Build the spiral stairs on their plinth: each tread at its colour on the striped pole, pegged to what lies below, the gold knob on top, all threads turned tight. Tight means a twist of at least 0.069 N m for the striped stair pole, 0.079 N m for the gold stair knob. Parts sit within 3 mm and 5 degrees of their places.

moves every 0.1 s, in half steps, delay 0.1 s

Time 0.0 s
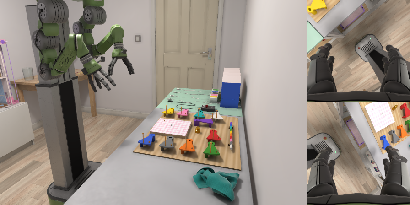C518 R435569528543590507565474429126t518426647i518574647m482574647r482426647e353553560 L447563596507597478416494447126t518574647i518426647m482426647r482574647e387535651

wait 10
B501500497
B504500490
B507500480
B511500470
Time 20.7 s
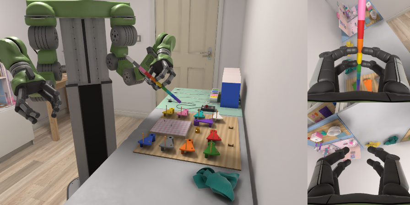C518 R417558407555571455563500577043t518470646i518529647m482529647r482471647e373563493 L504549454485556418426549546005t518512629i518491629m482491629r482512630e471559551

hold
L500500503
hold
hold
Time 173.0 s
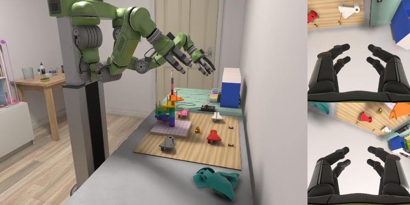C518 R529534472569571514481500598044t518470646i518530646m482529646r482470646e447544503 L582564575561571466549500587043t518530647i518471646m482470647r482530646e480558617

L485578407500524500500
L485576407500532500500
L484574405498540501500
L483572403498546501500
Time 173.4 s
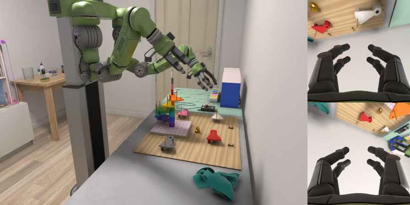C518 R529534472569571514481500598044t518470646i518530647m482529646r482470646e447544503 L579581553552572453567500574043t518530647i518471646m482470647r482530646e481562613

L480572402500552500500
L479570403500554500500
L481568404498554501500
L484568405497554499500
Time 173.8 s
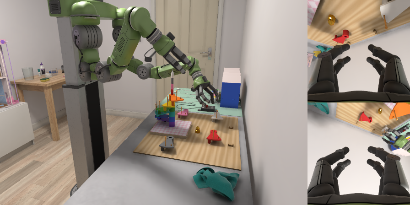C518 R529534472569571514481500598044t518470646i518530646m482529646r482470646e447544503 L574597531530572438590500543043t518530647i518471646m482470647r482530646e488563606

L490566413499546498500
L496558428500536500500
L499538453498524501500
L501518479
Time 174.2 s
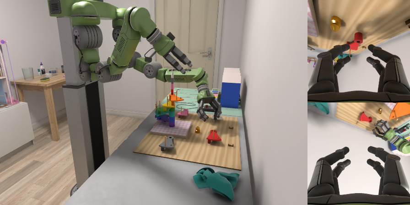C518 R529535472569571514481500598044t518470646i518530646m482529646r482470646e447544503 L572610514512572432599500517043t518530647i518471646m482470647r482530646e499559597

L501504497499504498500
Re502498499 Le504508498
hold
hold
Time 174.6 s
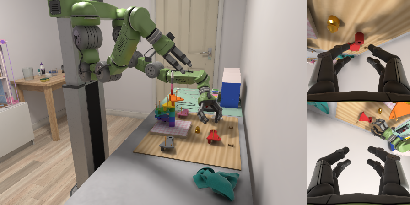C518 R529534472569571514481500598044t518470646i518530646m482529646r482470646e447544503 L572611514511572432599500515043t518530647i518471646m482470647r482530646e500560597

hold
hold
L499498503
L500498504
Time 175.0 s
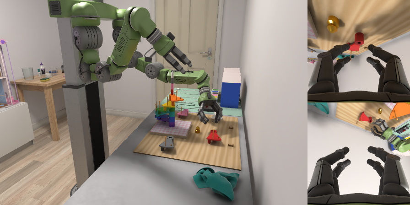C518 R529534472569571514481500598044t518470646i518530646m482529646r482470646e447544503 L573610513511572432599500515043t518530647i518471646m482470647r482530646e500560597

hold
hold
L499500503
hold
L500506496
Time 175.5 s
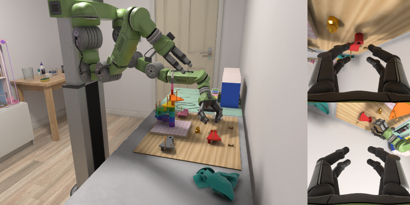C518 R529534472569571514481500598044t518470646i518530646m482529646r482470646e447544503 L573611514511572432599500515043t518530647i518471646m482470647r482530646e500560597

L502522481
L503534470
L504536467
L505532469500498500500
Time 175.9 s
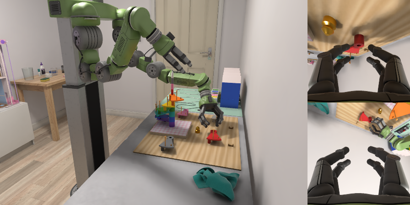C518 R529534472569571514481500598044t518470646i518530646m482529646r482470646e447544503 L574616509510572431599500515043t518530647i518471646m482470647r482530646e504557592

L501524475
L500514487
L498506496
hold
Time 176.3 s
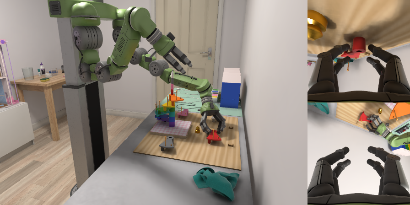C518 R529534472569571514481500598044t518470646i518530646m482529646r482470646e447544503 L575622504511572432599500516043t518530647i518471646m482470647r482530646e506554589

hold
Lt500495500i500505500m500505500r500495500
hold
Lt500495500m500505500r500495500
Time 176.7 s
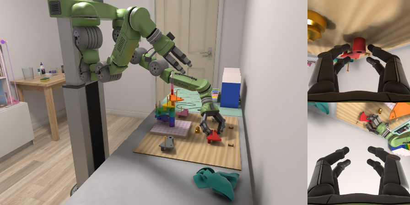C518 R529534472569571514481500598044t518470646i518530647m482529646r482470646e447544503 L575622504511572432599500516036t518526647i518474646m482473647r482527646e506554589

Lt500495500i500505500m500505500r500495500
Lt500495500i500505500m500505500r500495500
Lt500495500m500505500r500495500
Lt500498500i500501500m500505500r500495500
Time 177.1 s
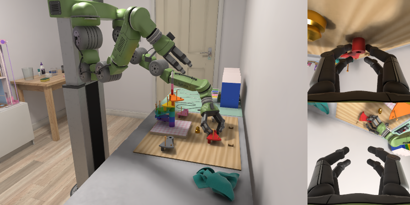C518 R529534472569571514481500598044t518470646i518530647m482529646r482470646e447544503 L575622504511572432599500516027t518521647i518478647m482479647r482521646e506554589

Lt500501500i500499500m500505500r500495500
Lm500505500r500495500
Lm500505500r500495500
Li500501500m500505500r500495500
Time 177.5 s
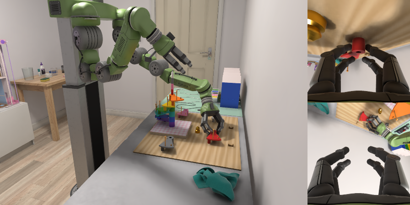C518 R529534472569571514481500598044t518470646i518530646m482529646r482470646e447544503 L575622504511572432599500516029t518522647i518477647m482484647r482515647e506554589

Lm500505500r500495500
Lm500505500r500495500
Lm500505500r500495500
Lm500505500r500495500
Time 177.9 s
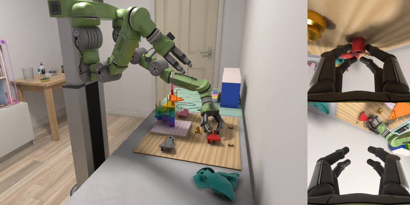C518 R529534472569571514481500598044t518470646i518530646m482529646r482470646e447544503 L575622504511572432599500516029t518522647i518477647m482490647r482510647e506554589

Lm500505500r500495500
Lt500496499i500506498m500505498r500495498
Lt500486495i500520493m500517491r500483491
Lt500478490i500531486m500528482r500473482
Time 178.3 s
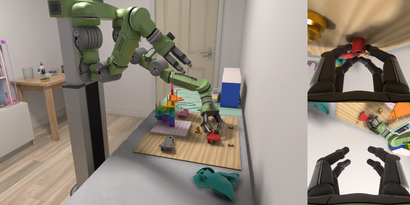C518 R529534472569571514481500598044t518470646i518530646m482529646r482470646e447544503 L575622504511572432599500516025t518521646i518479646m482494646r482506646e506554589

Lt500475489i500534484m500531480r500470480
Li500533484
Lt500477490
Lm500529481
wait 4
L497496504
hold
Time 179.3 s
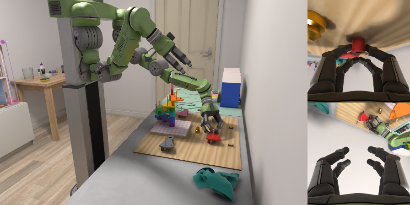C518 R529534472569571514481500598044t518470646i518530646m482529646r482470646e447544503 L575622504511572432599500516023t518519646i518480646m482495645r482505645e506554589

hold
L497478504
L497454504
L495424503500498500500
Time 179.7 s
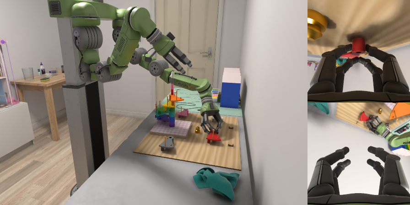C518 R529534472569571514481500598044t518470646i518530646m482529646r482470646e447544503 L575618504511572432599500516023t518519646i518480646m482495645r482505645e505555590

L489402505
L481394507
L472394507
L464392509498504501500
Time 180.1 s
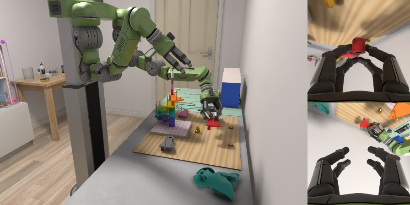C518 R529534472569571514481500598044t518470646i518530646m482529646r482470646e447544503 L572598505512572432598500517023t518519646i518480646m482495645r482505645e500554592

L455390509
L450392507498502501500
L447394506498498501500
L443394506498492501500
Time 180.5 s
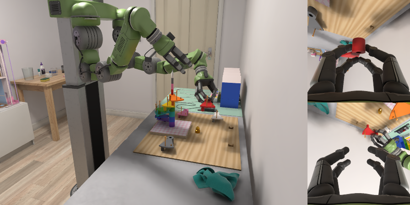C518 R529534472569571514481500598044t518470646i518530646m482529646r482470646e447544503 L563575506512571431599500517023t518519646i518480646m482495645r482505645e494551594

L439396508500486500500
L436400516500482500500
L433406527498480501500
L427412538498478501500
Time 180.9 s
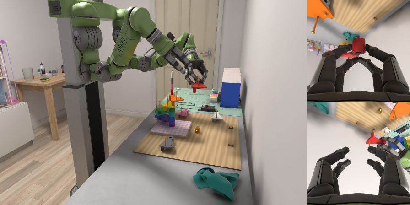C518 R529534472569571514481500598044t518470646i518530646m482529646r482470646e447544503 L550553509521571432596499528023t518519646i518480646m482495645r482505645e485548596

L426420548500478500500
L424428554500478500500
L427438554500478500500
L433460549501478502500
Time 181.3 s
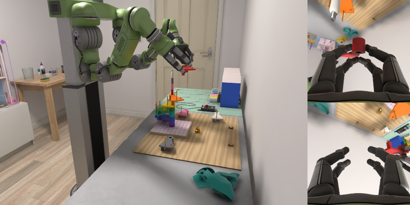C518 R529534472569571514481500598044t518470646i518530646m482529646r482470646e447544503 L534537519533570436590499544023t518519646i518480646m482495645r482505645e474546601

L444482544501480502500
L463504529500484500500
L481520516500486500500
L493518508
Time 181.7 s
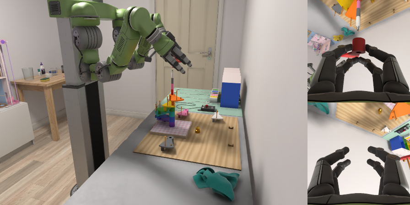C518 R529534472569571514481500598044t518470646i518530646m482529646r482470646e447544503 L525534527541569441582499557023t518519646i518480646m482495645r482505645e467549605

hold
hold
hold
Re500498500 L497510504e501516497
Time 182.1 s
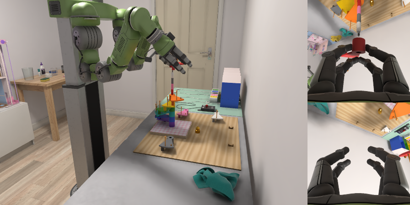C518 R529534472569571514481500598044t518470646i518530646m482529646r482470646e447544503 L525536527542570442581499558023t518519646i518480646m482495645r482505645e467549605

L497522504498498501500
L497528504
L499526503
L499526503
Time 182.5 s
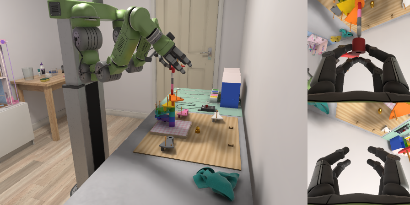C518 R529534472569571514481500598044t518470646i518530646m482529646r482470646e447543503 L524541527543570442581500559023t518519646i518480646m482495645r482505645e466554606

L497526504
L497528504500490500500
L499528503500476500500
L499534503500460500500
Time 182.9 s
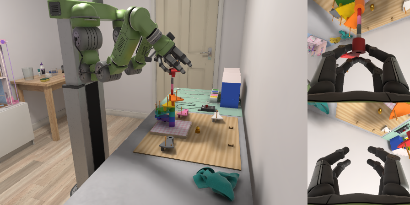C518 R529534472569571514481500598044t518470646i518530646m482529646r482470646e447543503 L525547527546570444577500564023t518519646i518480646m482495645r482505645e463557607

L497540504500448500500
L497542504500444500500
L497542504500450500500
L497546504499470498500
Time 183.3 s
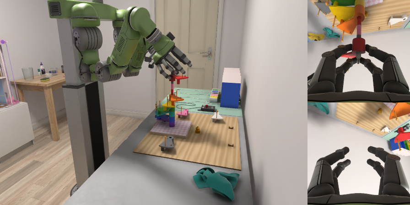C518 R529534472569571514481500598044t518470646i518530647m482529646r482470646e447543503 L525556528563570465549500587023t518519646i518480646m482495645r482505645e460560605

L497550504499488498500
L497548504500498500500
L497540504
L497526504
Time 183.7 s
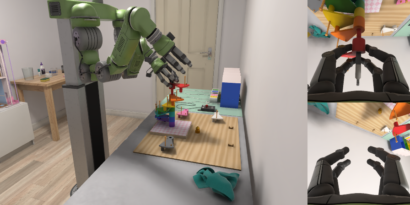C518 R529534472569571514481500598044t518470646i518530646m482529646r482470646e447543503 L525566528566569471540500592023t518519646i518480646m482495645r482505645e458564607

hold
hold
hold
hold
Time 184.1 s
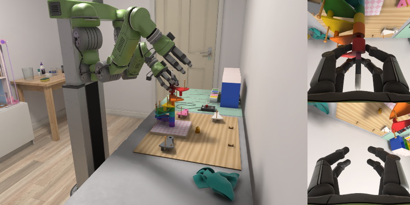C518 R529534472569571514481500598044t518470646i518530646m482529646r482470646e447543503 L525569528566569471540500591023t518519646i518480646m482495645r482505645e458564608

L499502503
L499508503
L499510503498502501500
L499508503
L499508503
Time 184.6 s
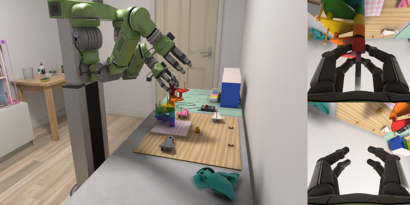C518 R529534472569571514481500598044t518470646i518530646m482529646r482470646e447543503 L525571528565569470541501591023t518519646i518480646m482495645r482505645e458565609

L499510503
L499508503
hold
hold
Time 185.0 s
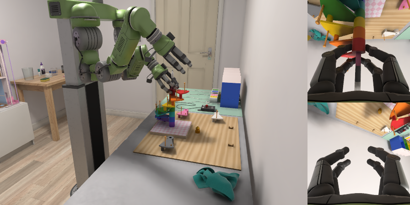C518 R529534472569571514481500598044t518470646i518530646m482529646r482470646e447543503 L525572528565569470541501591023t518519646i518480646m482495645r482505645e458566609

Lt500484494i500524490m500522488r500479488
Lt500495498i500508498m500507497r500493497
Lt500501500i500499500m500499500r500501500
Lt500501500i500499500m500499500r500501500
L499498503t500502500i500499500m500499500r500501500
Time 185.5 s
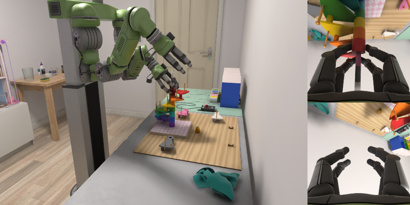C518 R529534472569571514481500598044t518470646i518530646m482529646r482470646e447543503 L525572528565569470541501591027t518521646i518478646m482493646r482507646e458566609

Lt500502500i500499500m500498500r500502500
Lt500506500i500494500m500492500r500508500
L496496504t500512500i500488500m500480500r500520500
L484484508t500509501i500490500m500480501r500520501
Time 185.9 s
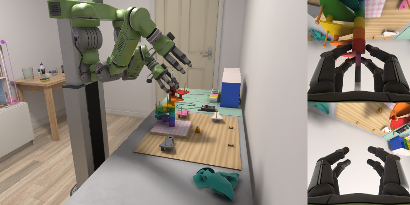C518 R529534472569571514481500598044t518470646i518530646m482529646r482470646e447543503 L525572528565570470541501591035t518525646i518475647m482489646r482511646e457566609

L470470515t500504501i500495500
L457456521t500498500i500501500m500493500
L451444527500504500500i500503500m500497500r500503500
L452428533501514502500
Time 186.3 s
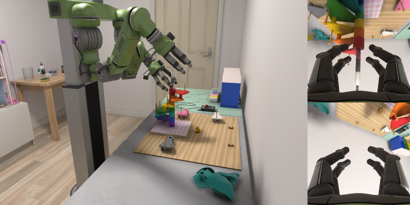C518 R529534472569571514481500598044t518470646i518530646m482529646r482470646e447543503 L518565531565569469542501591047t518531647i518468647m482471647r482528647e455563612

L456420537501524502500
L478430536502530504500
L502448530502534504500
L517464525504532503500
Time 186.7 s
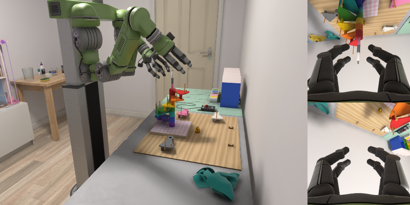C518 R529534472569571514481500598044t518470646i518530646m482529646r482470646e447543503 L511550538557571458558501581044t518530646i518470647m482471647r482529647e455559616

L522478522503532501500
L529490523503534501500
L538500528503538501500
L545518531501536502500
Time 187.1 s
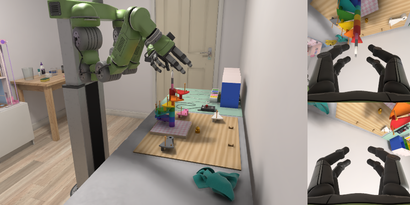C518 R529534472569571514481500598044t518470646i518530646m482529646r482470646e447543503 L517546542544572447577500564044t518530646i518470647m482471647r482530647e458557618

L547534532501532502500
L545552531503528501500
L544566534503524501500
L544582539503520501500
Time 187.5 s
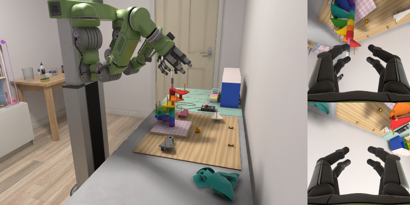C518 R529534472569571514481500598044t518470646i518530647m482529646r482470646e447543503 L527556549529574439590500544044t518530646i518470647m482471647r482530647e460560620

L543592541500516500500
L540602545500512500500
L540604549502510499500
L537602553502508499500
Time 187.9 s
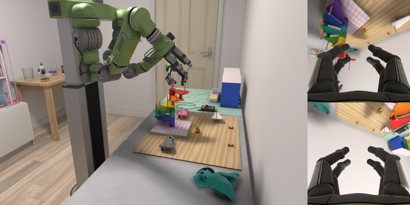C518 R529534472569571514481500598044t518470646i518530646m482529646r482470646e447543503 L536577557521574437594501533044t518530646i518470647m482471647r482530647e460568623

L537600560502506499500
L537592569504508498500
L537582580504512500500
L536564590504522500500
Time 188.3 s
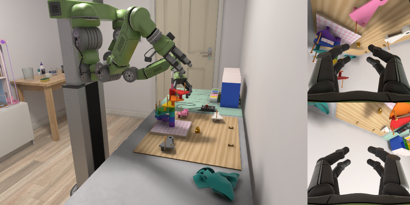C518 R529534472569571514481500598044t518470646i518530646m482529646r482470646e447543503 L544598571517575436597501526044t518530646i518470647m482471647r482530647e462573625

L532544591506532499500
L520526564509536500500
L508514530506532499500
L499504507504520500500
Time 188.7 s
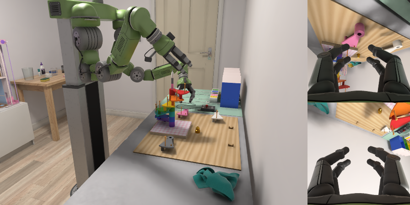C518 R529534472569571514481500598044t518470646i518530646m482529646r482470646e447543503 L550607587501578437600500503044t518530646i518470647m482471647r482530647e474571627

hold
L497496499
hold
hold
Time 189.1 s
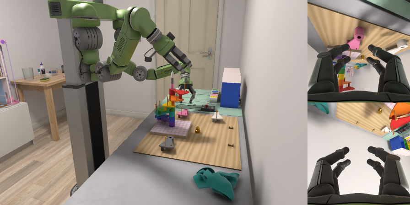C518 R529534472569571514481500598044t518470646i518530646m482529646r482470646e447543503 L550607587498579438600500497044t518530646i518470647m482471647r482530647e475570627

hold
L500500500
L499502498
hold
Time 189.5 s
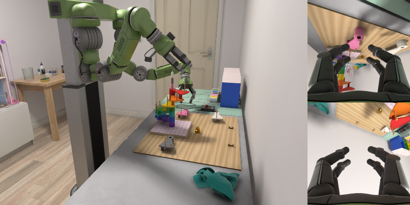C518 R529534472569571514481500598044t518470646i518530646m482529646r482470646e447543503 L550608587498579438600501497044t518530646i518470647m482471647r482530647e475571627

hold
hold
L496520493
L496542484501500497500
L496550484
